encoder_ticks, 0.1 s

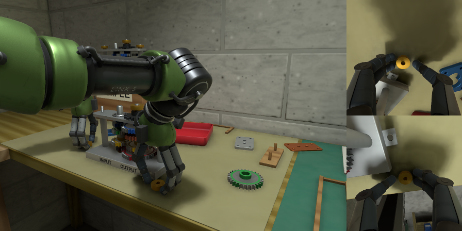R joints 11 -16 100 40 -90 81, 353 -201 17, 0 0 -100, -7 -100 0, 36, tips 0 -26 145, 12 27 147, -12 27 146. L joints -23 -9 94 -33 -60 -122, 433 126 17, 0 0 -100, 91 41 0, 36, tips 0 26 144, 12 -27 146, -12 -27 146. Torso joints 792. Base. Camera -14 -484 286, 81 53 -26, 54 -84 -2
2171,1869,3185,2500,1025,2967,36,0,-26,145,12,27,147,-12,27,146,1783,1942,3121,1671,1362,659,36,0,26,144,12,-27,146,-12,-27,146,792,0,0,2048

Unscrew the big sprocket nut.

2171,1870,3184,2500,1025,2967,38,0,-28,145,12,28,146,-12,28,146,1783,1942,3121,1671,1362,659,38,0,28,145,12,-27,147,-12,-28,147,792,0,0,2048
